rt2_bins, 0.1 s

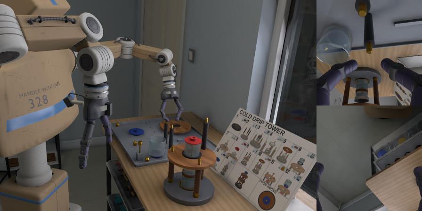R 366 -183 319, 0 0 -100, 0 100 0, 126, tips 0 -74 146, 0 74 147. L 418 491 166, 23 -35 -91, 83 55 0, 33, tips 0 25 146, 0 -24 146. Base. Camera 694 -810 687, -25 91 -33, 96 27 5

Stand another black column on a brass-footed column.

0 128 128 128 128 128 128 0 128 128 128 128 128 128 128 128 127 128 128 128 189 128 128 128 128 128 128 128 128 128
